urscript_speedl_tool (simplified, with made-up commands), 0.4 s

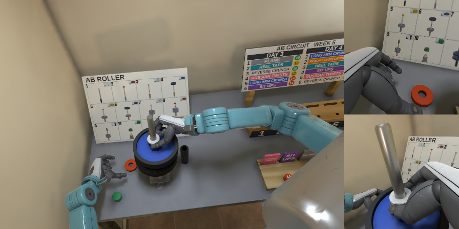R -100 645 408, -67 61 -42, -53 -1 85, 6, tips 18 31 122, 16 59 122, 7 45 63. L -254 820 416, 55 73 41, 60 0 -80, 52, tips 15 -1 124, 15 -92 125, 6 -43 74. Base. Camera 1683, -4 78 63, 100 5 0

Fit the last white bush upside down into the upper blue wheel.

right: speedl(in_tool([0.013, 0.002, -0.008, 0.00, 0.00, 0.00]), a=5)
right: rq_move(255)
right: set_thumb([-0.001, -0.043, 0.015])
right: set_index([-0.008, 0.035, 0.016])
right: set_middle([0.000, 0.000, 0.000])
left: speedl(in_tool([0.000, 0.000, 0.000, 0.00, 0.00, 0.00]), a=5)
left: rq_move(119)
left: set_thumb([0.000, 0.000, 0.000])
left: set_index([0.000, 0.000, 0.000])
left: set_middle([0.000, 0.000, 0.000])
set_base([0.000, 0.000, 0.000])
